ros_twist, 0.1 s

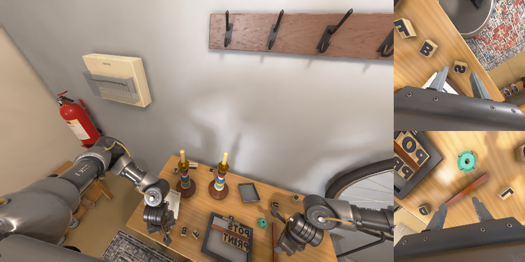R 331 -316 72, 0 0 -100, 82 -58 0, 60. L 285 202 54, 0 0 -100, -50 87 0, 52. Base. Camera 133 16 822, 75 15 -65, 19 -98 0

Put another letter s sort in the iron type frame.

right_twist: {linear: {x: 0.000, y: 0.000, z: 0.000}, angular: {x: 0.00, y: 0.00, z: 0.00}}
right_gripper: {position: 0.060}
left_twist: {linear: {x: 0.002, y: -0.001, z: -0.059}, angular: {x: 0.00, y: 0.00, z: 0.00}}
left_gripper: {position: 0.052}
cmd_vel: {linear: {x: 0.000, y: 0.000}, angular: {z: 0.00}}
